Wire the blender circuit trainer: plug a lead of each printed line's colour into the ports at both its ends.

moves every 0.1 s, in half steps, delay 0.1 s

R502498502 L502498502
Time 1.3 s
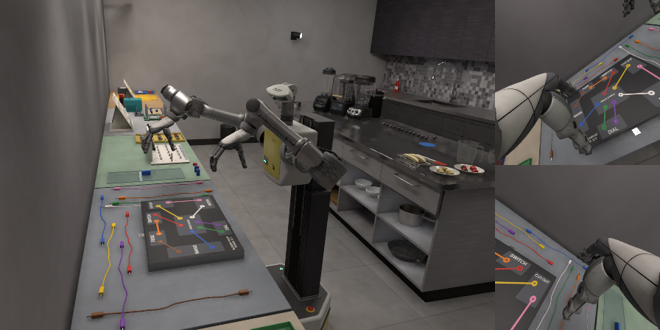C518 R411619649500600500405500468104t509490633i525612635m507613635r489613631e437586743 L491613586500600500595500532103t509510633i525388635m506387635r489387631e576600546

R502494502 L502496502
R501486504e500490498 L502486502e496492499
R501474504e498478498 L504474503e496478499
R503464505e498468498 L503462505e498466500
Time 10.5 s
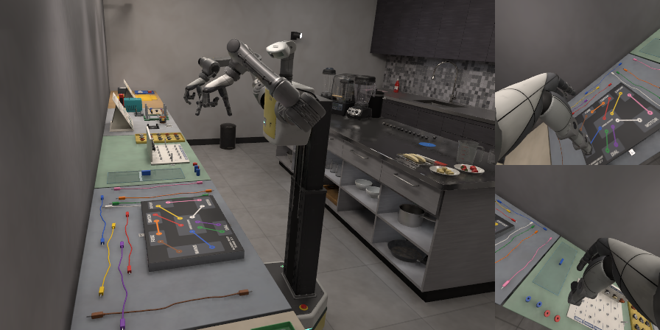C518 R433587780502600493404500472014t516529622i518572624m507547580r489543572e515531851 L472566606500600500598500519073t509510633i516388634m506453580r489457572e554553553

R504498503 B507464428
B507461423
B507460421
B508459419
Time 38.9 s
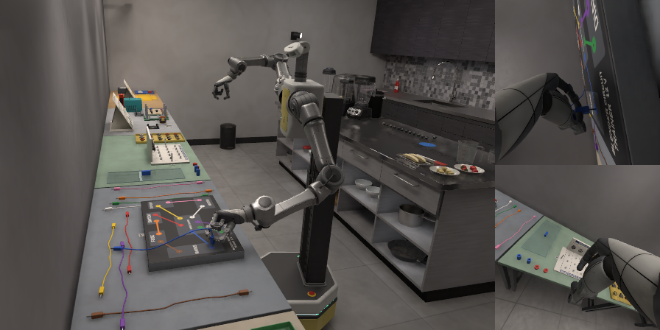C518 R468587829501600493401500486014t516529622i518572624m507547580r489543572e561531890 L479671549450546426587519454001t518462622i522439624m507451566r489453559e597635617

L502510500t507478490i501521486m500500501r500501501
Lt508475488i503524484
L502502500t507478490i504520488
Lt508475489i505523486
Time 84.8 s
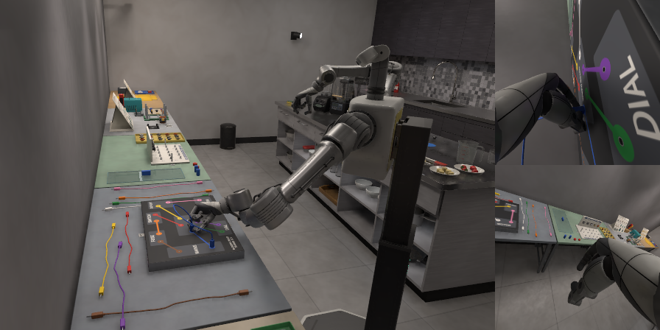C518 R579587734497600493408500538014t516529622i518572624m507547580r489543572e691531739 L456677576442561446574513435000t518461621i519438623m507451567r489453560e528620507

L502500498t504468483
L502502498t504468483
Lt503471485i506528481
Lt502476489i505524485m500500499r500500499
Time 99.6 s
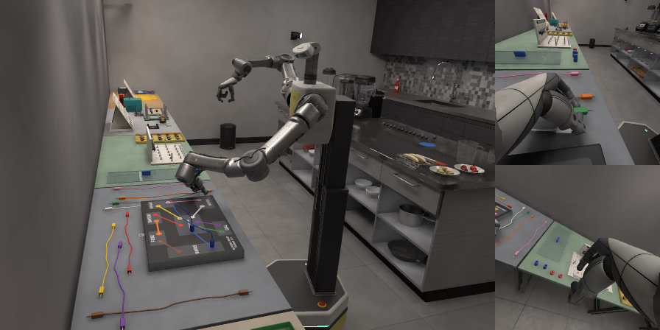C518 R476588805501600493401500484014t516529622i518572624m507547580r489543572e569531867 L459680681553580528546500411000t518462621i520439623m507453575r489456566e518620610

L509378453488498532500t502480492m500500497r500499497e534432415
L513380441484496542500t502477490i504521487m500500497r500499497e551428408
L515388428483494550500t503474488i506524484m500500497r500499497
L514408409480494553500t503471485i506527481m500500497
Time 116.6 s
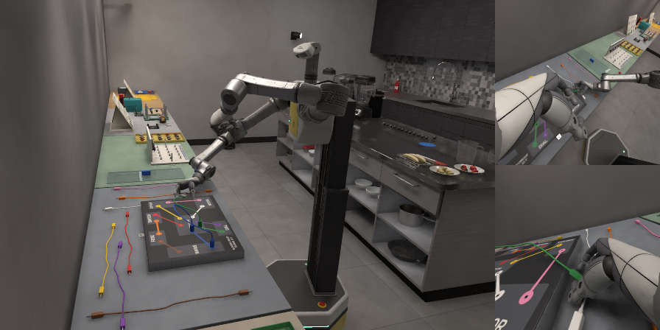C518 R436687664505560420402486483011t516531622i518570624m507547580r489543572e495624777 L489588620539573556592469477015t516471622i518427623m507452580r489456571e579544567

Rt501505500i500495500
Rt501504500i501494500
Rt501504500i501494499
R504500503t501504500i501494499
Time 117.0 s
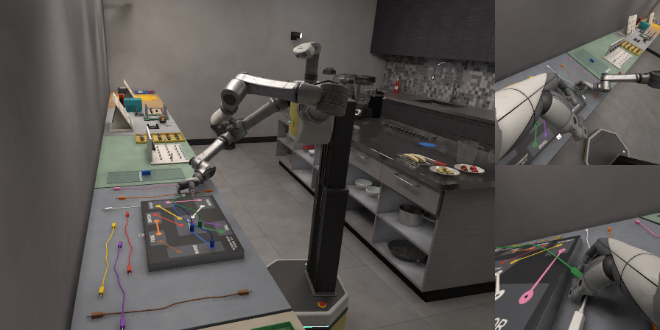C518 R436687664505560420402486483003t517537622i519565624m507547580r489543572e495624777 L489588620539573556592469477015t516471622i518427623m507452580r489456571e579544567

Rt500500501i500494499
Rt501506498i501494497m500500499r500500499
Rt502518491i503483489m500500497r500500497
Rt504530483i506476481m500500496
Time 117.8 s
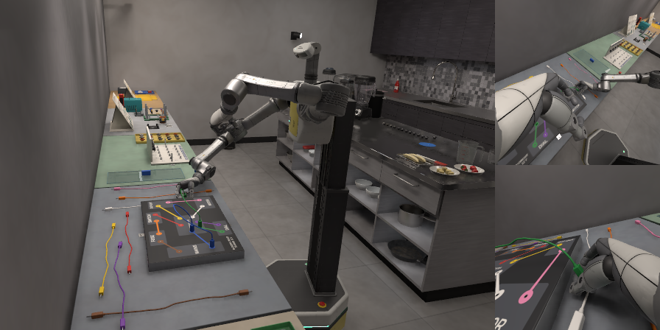C518 R436687664505560420403486483000t519545620i521554620m507547575r489544568e495624777 L489588620539573556592469477015t516471622i518427623m507452580r489456571e579544567

Rt504528484i506475481m500500497r501501497
Rt504529484m500500497r500501497
Rt504529484
Rt502523488i504481486m500500499
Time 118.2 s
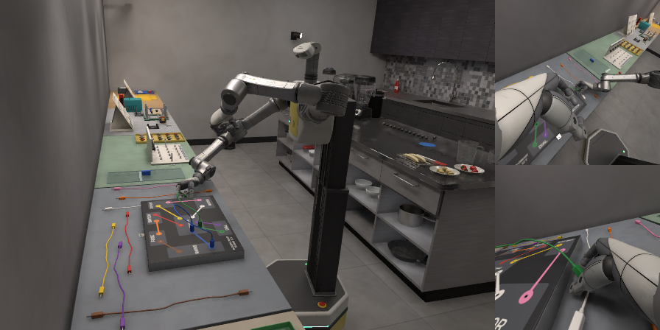C518 R436687664505560420403486483000t519545620i520554621m507547571r489545565e495624777 L489588620539573556592469477015t516471622i518427623m507452580r489456571e579544567

Rt499504497i500498497m500499503r500499503
Rt497486501i497517502m500500508r501499505
Rt497482502i497521503
Rm500500506r500501505
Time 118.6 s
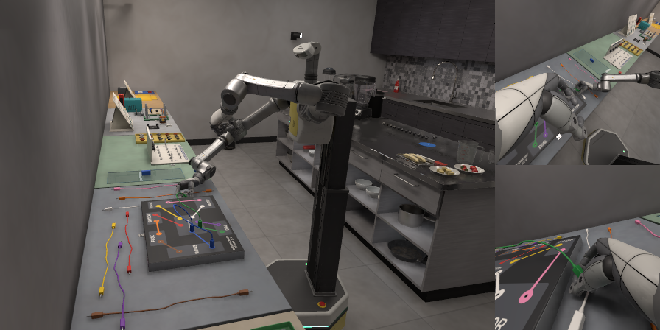C518 R436687664505560420403486483000t519543620i520557621m507546574r489544566e495624777 L489588620539573556592469477015t516471622i518427623m507452580r489456571e579544567

Rm500500503r500500504
Rt499496500r500500504
Rr500500503
Rt499496501
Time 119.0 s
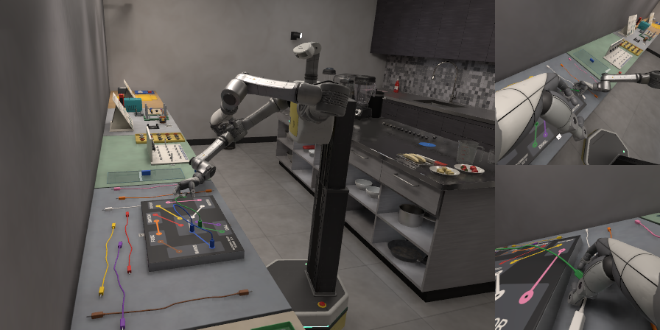C518 R436687664505560420402486483016t516528622i517575624m507547580r489543572e495624777 L489588620539573556592469477015t516471622i518427623m507452580r489456571e579544567

Rt499496501
hold
R502500502
R502496502t499496501r500499500
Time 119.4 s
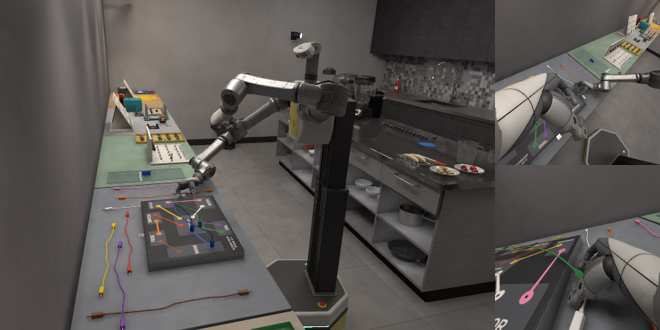C518 R436687664506560420402486483017t516527622i517575624m507547580r489544573e495624777 L489588620539573556592469477015t516471622i518427623m507452580r489456571e579544567

R503494505r500499499
R504490513
R503486519t500498500r500500498
R502486523t500501500
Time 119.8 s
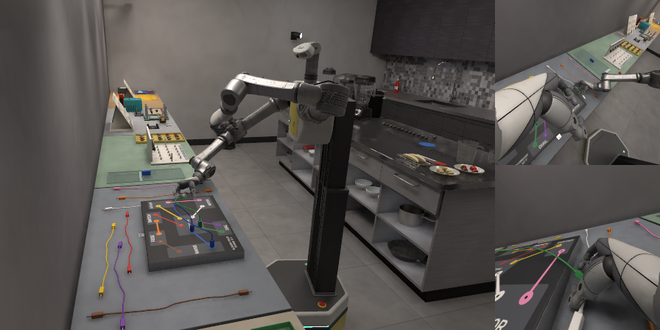C518 R435686665506560420402486483021t515524623i517575624m507547580r489543573e495624778 L489588620539573557592469477015t516471622i518427623m507452580r489456571e579544567

R499490526t500502500
R500492522
R501494514
R503496507t500501499
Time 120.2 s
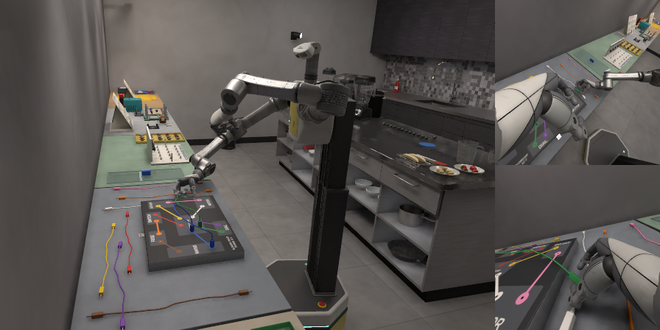C518 R435684669505560420402486483020t515525623i517575624m507547580r489543571e494623783 L489588620539573556592469477015t516471622i518427623m507452580r489456571e579543567

hold
hold
R503488505502502498500t500501500i500499500
R503478509509506497500
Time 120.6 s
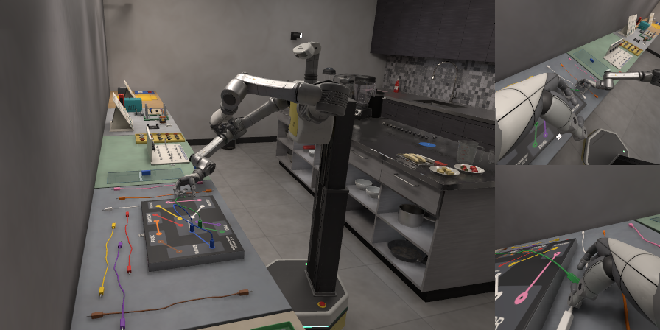C518 R435684670506560420402486483019t516526622i517575624m507547580r489543571e494623784 L489588620539573557592469477015t516471622i518427623m507452580r489456571e579544567

R502468513515510495500
R499460516520512491500
R497460518524514490500
R496466520526514490500
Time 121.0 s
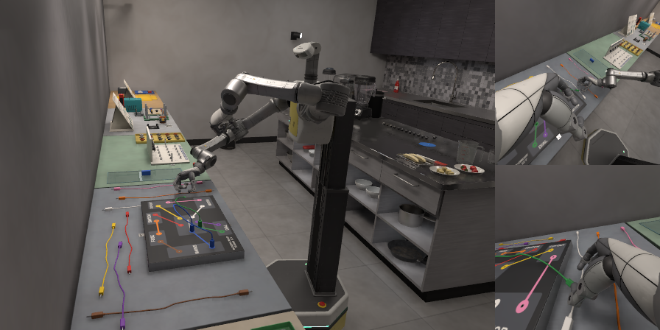C518 R434677673503569428401493489018t516527622i517574624m507547580r489543571e497626788 L489587620539573556592469477015t516471622i518427623m507452580r489456571e579543567

R496480520522512492500
R496490520513506494500
R497496516507502497500
R500498510504502499500
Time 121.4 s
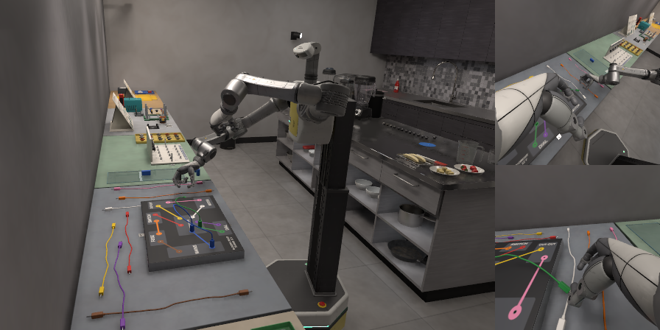C518 R433674677502578437400499496017t516527622i517574624m507547580r489543571e495623788 L489588620539573557592469477015t516471622i518427623m507452580r489456571e579544567

R503498507
hold
hold
hold
R501480516t500502500i500498500 L497506508500500502500t499502500i499498500
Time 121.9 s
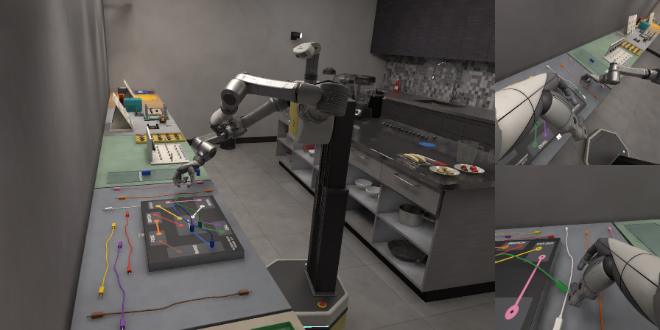C518 R433674678502579438400500496017t516527622i517574624m507547580r489543571e495623789 L489588620539573556592469477015t516471622i518427623m507452580r489456571e579543567

R501456531i500497499 L488514512497500504500i499497500
R500428543t500507498i501492497m500500498r500501498 L478526518495500505500
R501406549t500501500i500499500m500500501r500501500e484458552 L469536523495500507500i500499500e463554491
R508392556506498499500i500501501m500500501r500500501e482448556 L460546527492500509500t500501500
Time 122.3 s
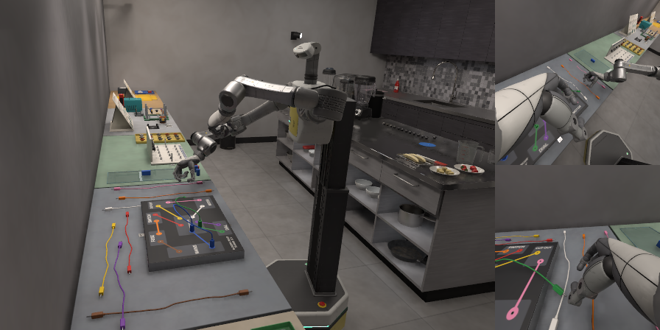C518 R433666683502579438400499497013t516529622i518571623m507547580r489543571e494619795 L486591622537575555593470478018t516473622i517425623m507452580r489456571e576549566

R517390562510498500500 L454554532490498512500
R530404581512496500500 L449558534489498514500
R539418600514496499500 L449560535489498514500
R543430611516496499500 L447560537487498516500
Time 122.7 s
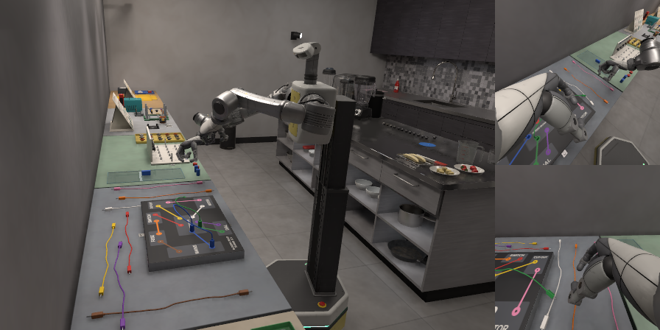C518 R436645697502582443400499496014t516529622i518572624m507547580r489543572e491608809 L475603627531580551595476480019t516474622i517425624m507452580r489456571e567561565

R544434614516496499500 L447560537485496516500
R546438614516496499500 L447562537485496516500
R544438614518494499500 L449562535485496516500
R544438614518494499500 L449562534485496518500
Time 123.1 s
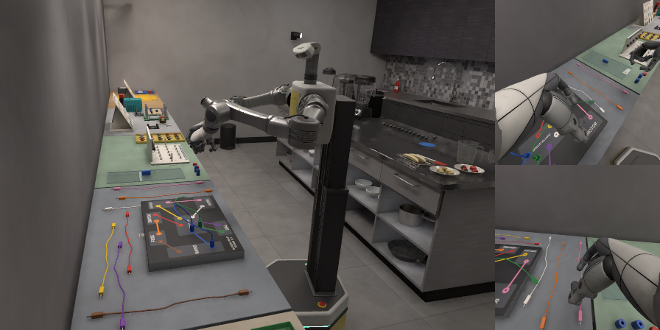C518 R445631721502588453400499494014t516529622i518572624m507547580r489543572e496594830 L463616634522588543597484483019t516474622i517425624m507452580r489456571e556575568

R544436614518496499500 L447564535485496518500
R544436614518496499500 L447564535485494516500
R544438614518496499500 L447562535485494516500
R544438614518496501500 L447564533485494516500
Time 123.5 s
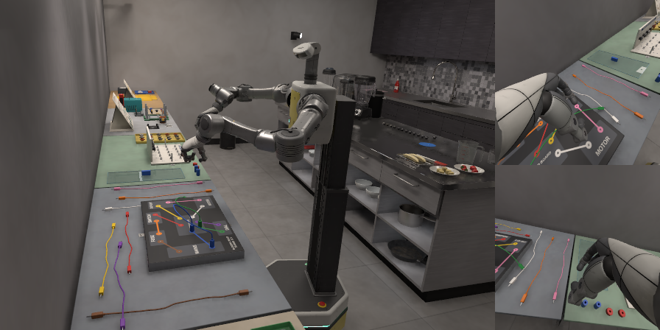C518 R453619745502594465400499491014t516529622i518572624m507547580r489543572e507577848 L451630641512593534599493487019t516474622i517425624m507452580r489456571e546588573

R544438614518496501500 L450566532485494516500
R546438614518496499500 L459574527485494514500
R547438612516496499500 L465580522486494512500
R545436612516496501500 L477584516488494510500
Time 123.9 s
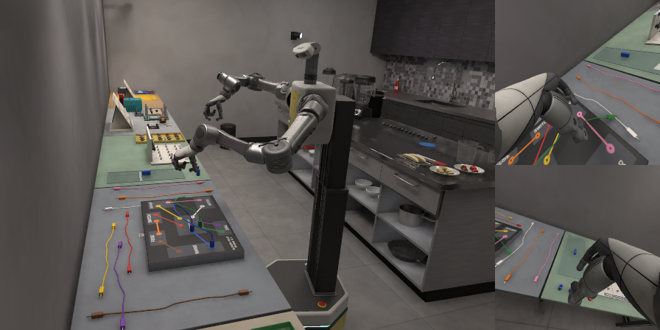C518 R462606769502597477401499489014t516529622i518572624m507547580r489543572e526560862 L439644647501597524600501491019t516474622i517425624m507452580r489456571e538602582

R543436611516496501500 L484584511490496510500
R542442605514498501500 L493576503492496509500
R539446597512498500500 L498566500495496505500
R531456575510498500500 L501552496
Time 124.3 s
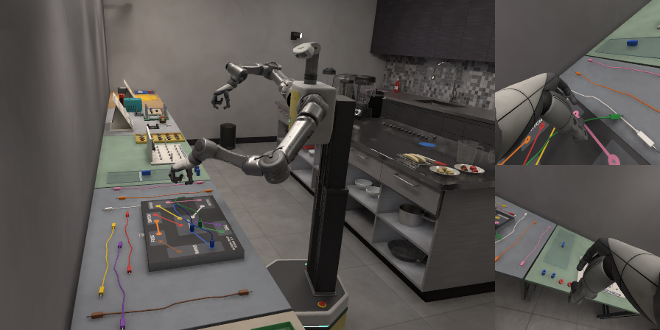C518 R472593795501599489401499487014t516529622i518572624m507547580r489543572e559537869 L435663650494598517600507493019t516474622i517425624m507452580r489456571e537617590

R521468553 L500538498
R510484526 L500522498
R503496509502500500500
hold
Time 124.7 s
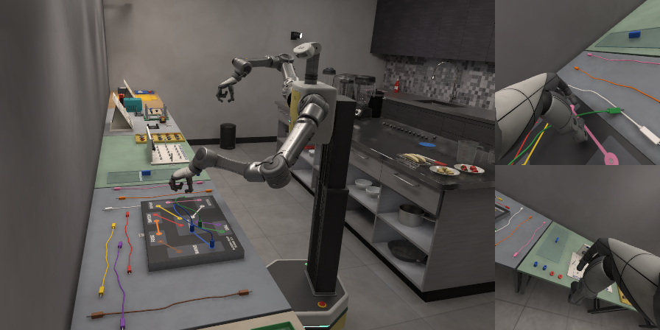C518 R476587805501600492401500486014t516529622i518572624m507547580r489543572e568531867 L434669650494598516600507494019t516474622i517425624m507452580r489456571e538620592

hold
hold
hold
R506498499 L503498496
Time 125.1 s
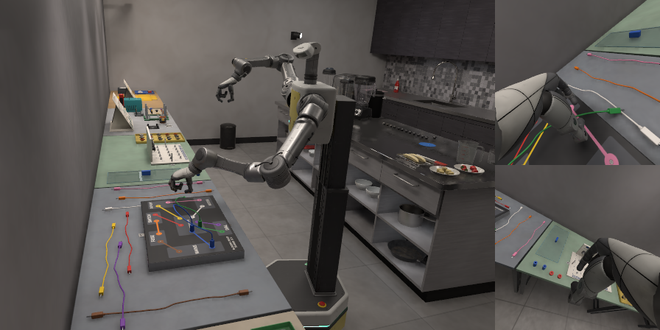C518 R475587805501600493401500486014t516529622i518572624m507547580r489543572e568531867 L434669650494598516600507494019t516474622i517425624m507452580r489456571e538620592

R507498497 Le496492497
hold
hold
hold
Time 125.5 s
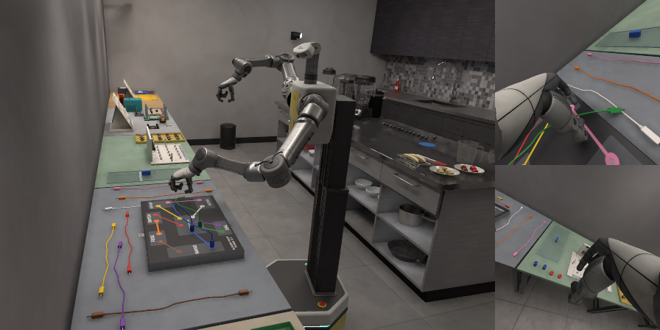C518 R476587805501600493401500486014t516529622i518572624m507547580r489543572e568530867 L434669650494598516600507494019t516474622i517425624m507452580r489456571e538619591

L505480497
L505458493
L506434489
L506424489
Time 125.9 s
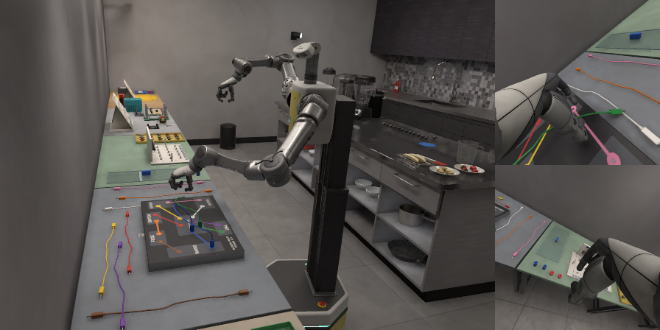C518 R476587805501600493401500486014t516529622i518572624m507547580r489543572e568530867 L434665649493598516600508494019t516474622i517425624m507452580r489456571e538617590

L505448497
L500488502
L497536508
L496566509500502500500
